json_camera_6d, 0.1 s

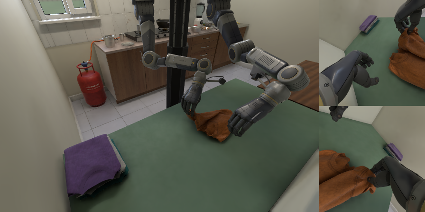R 164 36 737, -4 84 53, -55 43 -72, 0, tips 15 39 124, 22 51 126, 4 50 125, -13 47 122, -28 49 109. L 315 85 578, -1 79 61, 96 -16 23, 45, tips 15 -17 124, 21 -77 126, 4 -77 125, -13 -77 122, -28 -79 109. Base. Camera 1354, -2 -79 -61
{"right": {"position": [0.164, 0.036, 0.737], "rotation": [0.833, 0.326, -0.447, -0.552, 0.425, -0.717], "gripper": 0.000, "thumb": [0.015, 0.039, 0.124], "index": [0.022, 0.051, 0.126], "middle": [0.004, 0.050, 0.125], "ring": [-0.013, 0.047, 0.122], "little": [-0.028, 0.049, 0.109]}, "left": {"position": [0.315, 0.085, 0.578], "rotation": [-0.282, -0.585, 0.760, 0.959, -0.162, 0.232], "gripper": 0.045, "thumb": [0.015, -0.017, 0.124], "index": [0.021, -0.077, 0.126], "middle": [0.004, -0.077, 0.125], "ring": [-0.013, -0.077, 0.122], "little": [-0.028, -0.079, 0.109]}, "base": [0.000, 0.000, 0.000]}

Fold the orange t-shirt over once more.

{"right": {"position": [0.157, 0.023, 0.741], "rotation": [0.840, 0.318, -0.440, -0.540, 0.410, -0.735], "gripper": 0.000, "thumb": [0.018, 0.063, 0.114], "index": [0.020, 0.038, 0.120], "middle": [0.004, 0.045, 0.122], "ring": [-0.013, 0.048, 0.122], "little": [-0.028, 0.050, 0.109]}, "left": {"position": [0.315, 0.085, 0.578], "rotation": [-0.283, -0.585, 0.760, 0.959, -0.162, 0.232], "gripper": 0.045, "thumb": [0.015, -0.017, 0.124], "index": [0.021, -0.077, 0.126], "middle": [0.004, -0.076, 0.125], "ring": [-0.013, -0.077, 0.122], "little": [-0.028, -0.079, 0.109]}, "base": [0.000, 0.000, 0.000]}
